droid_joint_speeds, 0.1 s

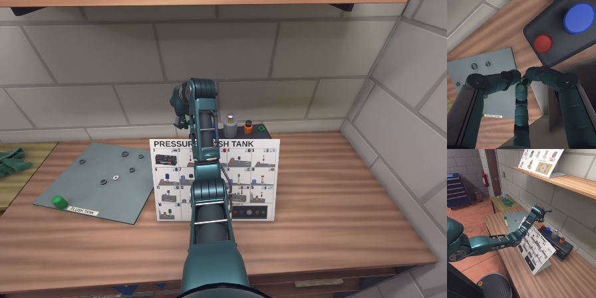R joints -6 55 84 24 -81 162, 702 140 252, 32 21 -93, -77 -51 -38, 11, tips 0 -10 150, 14 8 152, -14 8 152. Torso joints 623. Base. Camera 112 0 691, 71 0 -70, 0 -100 0

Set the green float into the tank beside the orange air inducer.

[0.38, -0.01, 0.20, 0.05, -0.20, 0.01, 1.00, 0.000, 0.000, 0.000, 0.000, 0.000, 0.000, 0.000, 0.000, 0.000, 0.000, 0.000, 0.000, 0.00]
